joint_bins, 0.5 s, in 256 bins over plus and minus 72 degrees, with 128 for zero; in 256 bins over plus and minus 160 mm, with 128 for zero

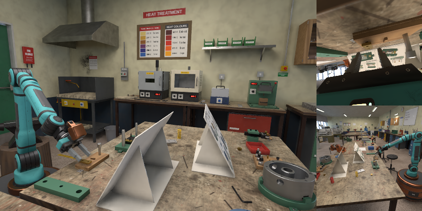R joints 41 0 119 67 18 -77, 646 -418 57, 77 -28 -57, 35 94 0, 48. Base. Camera 996 -1228 445, 0 99 -17, 100 0 2

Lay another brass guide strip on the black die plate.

128 129 128 133 127 123 111 128 128 128
